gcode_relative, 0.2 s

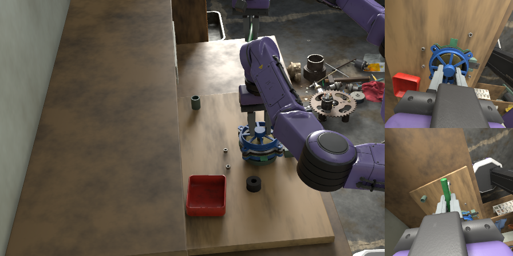R 452 -339 215, 0 0 -100, -99 17 0, 11. L 451 -67 105, 0 0 -100, -100 -6 0, 29. Base. Camera 538 1027 982, 6 -78 -62, -100 -1 -7

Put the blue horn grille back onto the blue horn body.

T1 G91 G1 X0.0 Y0.0 Z0.0 A0.0 B0.0 C0.0 S0.0
T2 G91 G1 X0.3 Y0.0 Z-0.5 A0.0 B0.0 C0.0 S0.0
